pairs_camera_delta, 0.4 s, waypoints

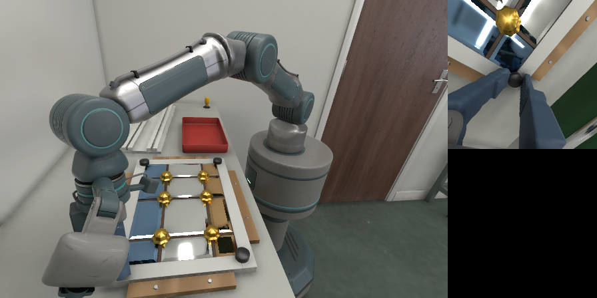R -175 201 387, 0 94 34, 51 29 -81, 25. Base. Camera 405, 8 -88 -48

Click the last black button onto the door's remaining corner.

position x=+0 y=+5 z=+2 rotation rx=+0.1 ry=+0.2 rz=-0.5 grip=-9 | base forward=+0 left=+0 turn_left=+0.0
